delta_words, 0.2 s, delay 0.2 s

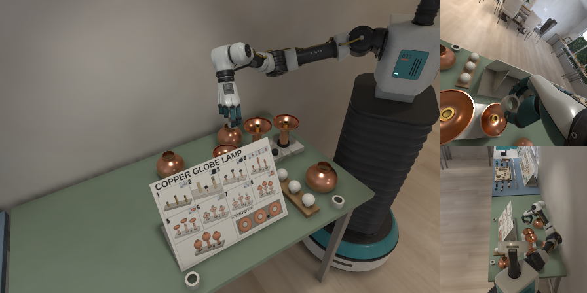R 23 579 851, 1 100 0, 14 0 -99, 35, tips 15 21 124, 24 71 125, 5 72 125, -10 43 56, -22 42 51. Base. Camera 857, -3 64 77, 100 5 0

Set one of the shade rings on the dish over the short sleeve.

R left 30 down 107 away 5 ccw 4 close 15t501516496i498493499m501492498r500500500l500500500
